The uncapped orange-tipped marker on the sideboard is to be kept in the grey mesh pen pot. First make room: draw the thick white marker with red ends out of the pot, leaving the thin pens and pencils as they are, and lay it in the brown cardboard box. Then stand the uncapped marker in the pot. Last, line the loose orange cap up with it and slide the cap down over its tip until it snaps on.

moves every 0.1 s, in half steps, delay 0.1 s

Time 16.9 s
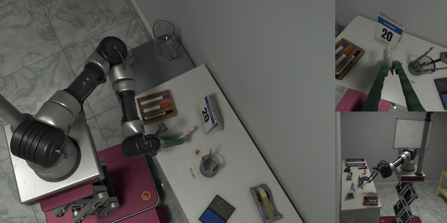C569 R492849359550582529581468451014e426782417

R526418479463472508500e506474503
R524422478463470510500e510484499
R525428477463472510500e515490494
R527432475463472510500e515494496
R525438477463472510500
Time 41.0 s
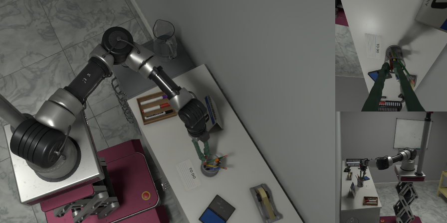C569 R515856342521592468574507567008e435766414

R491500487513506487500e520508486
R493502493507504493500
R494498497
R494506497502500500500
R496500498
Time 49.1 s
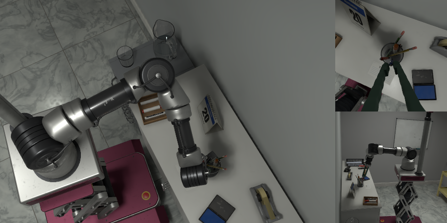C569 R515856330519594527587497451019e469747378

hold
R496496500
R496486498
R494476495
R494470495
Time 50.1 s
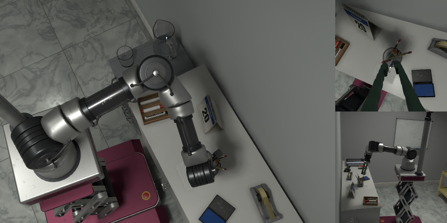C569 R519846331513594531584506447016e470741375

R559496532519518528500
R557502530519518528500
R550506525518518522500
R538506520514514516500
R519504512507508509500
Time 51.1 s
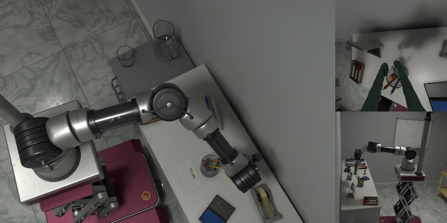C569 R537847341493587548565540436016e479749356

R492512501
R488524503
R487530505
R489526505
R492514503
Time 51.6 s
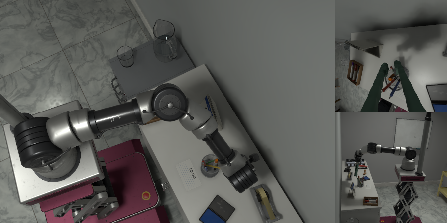C569 R536852342493587548565540436016e479752357

R494504499
hold
hold
R496498500500500500490
hold
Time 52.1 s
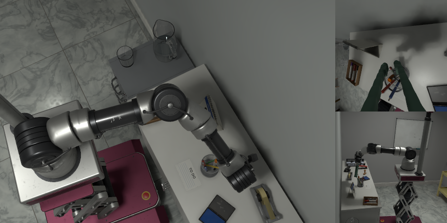C569 R535854342493587548565540436015e479753358

hold
R496496498500500500497
hold
R496490500501500494500e502522498
R494484501501500488500e497508510
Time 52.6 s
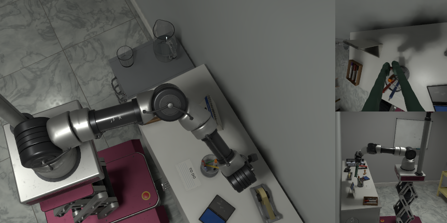C569 R535853342494587548566540436005e479753358

R488480503498500482500
R483478504496498477500
R479482506497496475500
R477484508495496473500
R473488507493496471500
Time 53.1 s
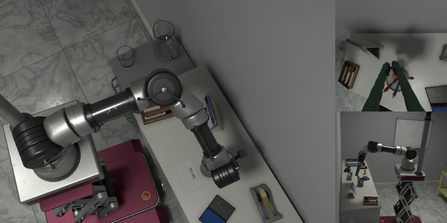C569 R532849344511588547573525437005e475745366

R471490507493494471500
R471492507491494471500
R471496507491496473500e480512540
R471500507493496475500e482520538
R475504505492494479500
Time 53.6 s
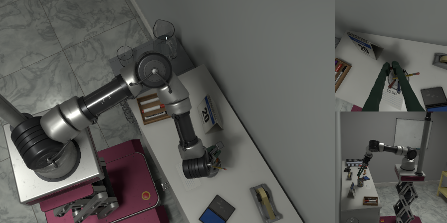C569 R524847347535584541579497439005e467740380

R486502502
R492500499498500498500
R496498498500500500500
hold
R496500500
R496498502
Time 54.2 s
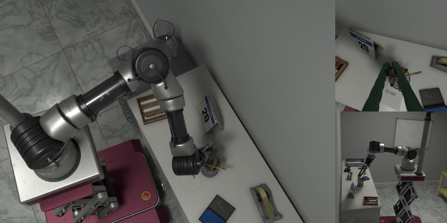C569 R523848347539583539580491441005e465740383

R496496502500500498500
R496498502
R496500502502500498500
hold
R496498498500500500511
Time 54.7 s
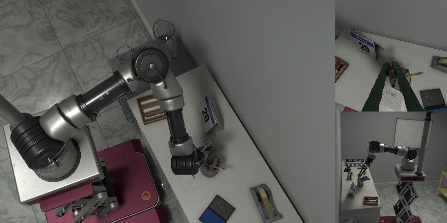C569 R523847348540583540580490441005e465740383

hold
hold
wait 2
R494488497
R492474495
R493464491502500502500
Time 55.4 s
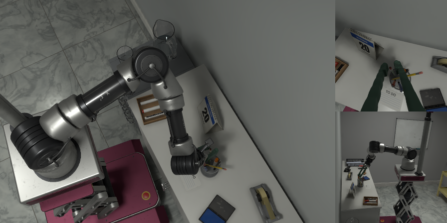C569 R522846347540583540580490441017e464738383

R496464485505502509500e508490483
R511478475510504519500e527504457
R524496466515504532500e543522434
R528504461518506536500
R528504461518506536500
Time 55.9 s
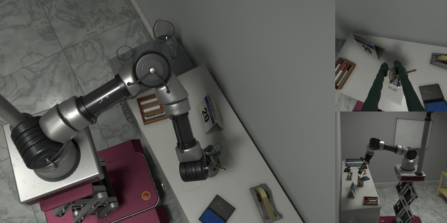C569 R525840343529585545579506438017e469735374

R528502463518506536500
R528504463516506534500
R528510461516506534500
R526518463516508534500
R520528468515508530500
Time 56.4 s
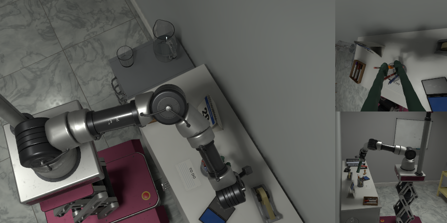C569 R533843332502582558567542438017e480745349

R513534477512506521500
R503524488507502511500
hold
R496498500
R496498500500502498500
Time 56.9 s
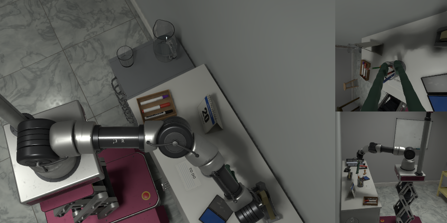C569 R537849327489576565555559441017e483757332

R496500500
R491510505
R487518513
R484524514500500498500
R487522513
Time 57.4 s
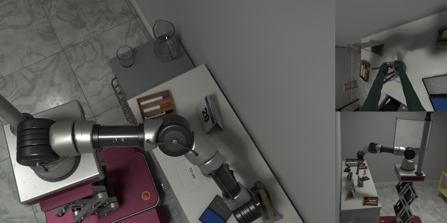C569 R536851329490575565555558440017e483758334

R491512507
R494502503
hold
R496496498500500500489
hold
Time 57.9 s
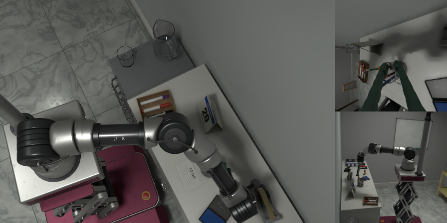C569 R535855331491575565556558441017e483759336

R496498498
hold
hold
R496498500500500500497
R496496498502502498500
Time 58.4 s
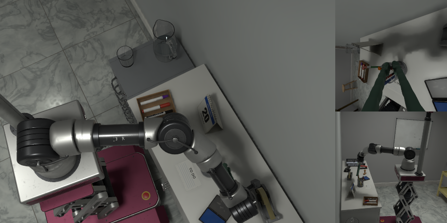C569 R535855330491575565556558441006e483759335

R499488494502502496500
R501482490502504496500
R501478488502504496500
R501478488503504494500
R501474486503504494500e501514488
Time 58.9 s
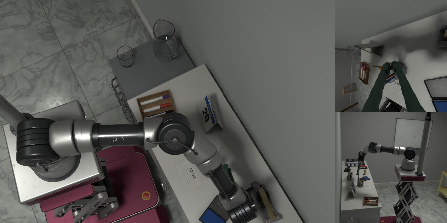C569 R536852329494574567555558440005e483757334

R497474488499502492500e500506500
R491478493494502485500
R482480496490502479500
R476482497486502476500
R474490499484502476500
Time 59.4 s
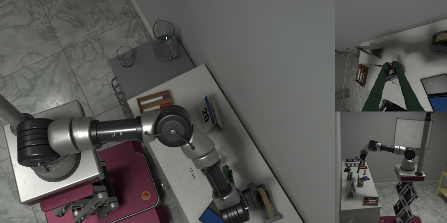C569 R534845327508577564561547436005e481746343

R474498503484502476500
R471502505484502476500
R471504505486502476500
R472508503486502478500
R475510503486500482500e489514549
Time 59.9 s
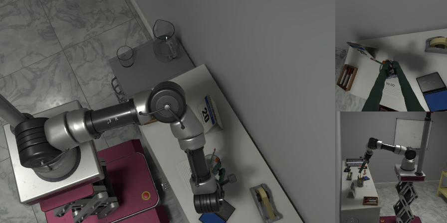C569 R528845328526581553567524430005e478740354

R480508502489500489500
R488504501494500495500
hold
hold
hold
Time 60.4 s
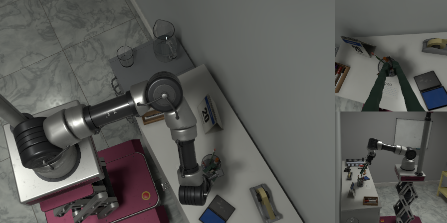C569 R525847328534582546569512428005e476740360

R494498499500500498500
R490498497500500496500
hold
R496498498500500498511
hold
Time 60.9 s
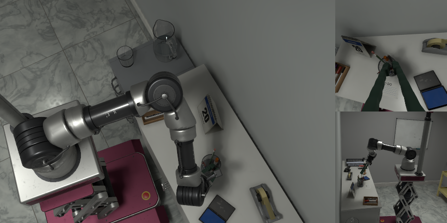C569 R524847328536581547569511428005e476740360

hold
hold
R496496500
R494488495
R493478491
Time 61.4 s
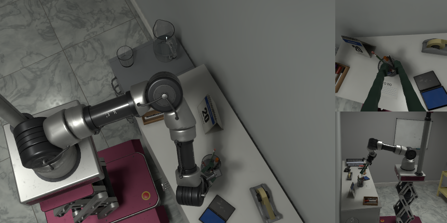C569 R524847328536581547569510428017e476739360

R491468489
R487462487502500500540
R480444484500500500540e494478499
R470426481500500500539e487464507
R464416484e483454506
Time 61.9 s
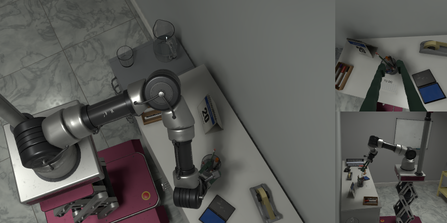C569 R521837325536581547569510428044e474732359

R462418484e481454506
R469434487e483466504
R477450487e487478505
R487472493
hold
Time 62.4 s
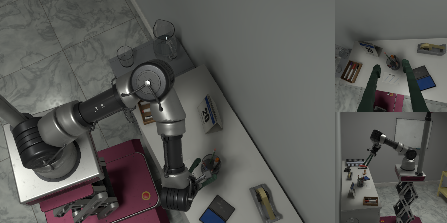C569 R513818322537581546569510428060e469718359

hold
hold
hold
hold
R496500498
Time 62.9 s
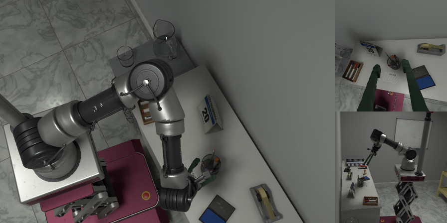C569 R513817322536580547569511428060e468717359

hold
hold
hold
R496498498
hold
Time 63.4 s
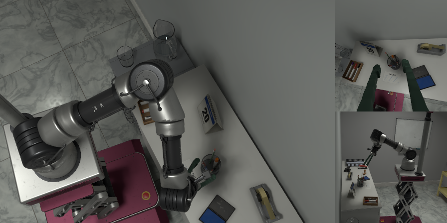C569 R513817321536580547569511428060e468717359

done
